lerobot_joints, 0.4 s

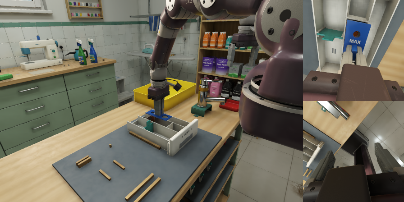R joints 35 4 21 132 1 23 4, 267 -334 307, 1 0 -100, -65 -76 -1, 94. L joints -28 73 3 68 0 37 28, 503 -46 110, -1 1 -100, 0 -100 -1, 11. Torso joints 876. Base. Camera 59 506 473, 61 -69 -40, -76 -65 -3
{"right_j1.pos": 35.3, "right_j2.pos": 4.2, "right_j3.pos": 21.0, "right_j4.pos": 131.7, "right_j5.pos": 1.1, "right_j6.pos": 22.6, "right_j7.pos": 4.3, "right_grip.pos": 100, "left_j1.pos": -28.0, "left_j2.pos": 72.5, "left_j3.pos": 3.2, "left_j4.pos": 68.2, "left_j5.pos": -0.2, "left_j6.pos": 36.6, "left_j7.pos": 27.9, "left_grip.pos": 11, "t1.pos": 875.9, "forward.pos": 0.0, "left.pos": 0.0, "turn_left.pos": 0.0}

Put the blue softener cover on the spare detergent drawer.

{"right_j1.pos": 35.4, "right_j2.pos": 4.2, "right_j3.pos": 21.0, "right_j4.pos": 131.7, "right_j5.pos": 1.1, "right_j6.pos": 22.6, "right_j7.pos": 4.2, "right_grip.pos": 100, "left_j1.pos": -29.3, "left_j2.pos": 73.3, "left_j3.pos": 3.5, "left_j4.pos": 67.8, "left_j5.pos": -4.8, "left_j6.pos": 36.0, "left_j7.pos": 32.7, "left_grip.pos": 0, "t1.pos": 875.9, "forward.pos": -0.1, "left.pos": 0.1, "turn_left.pos": 0.0}
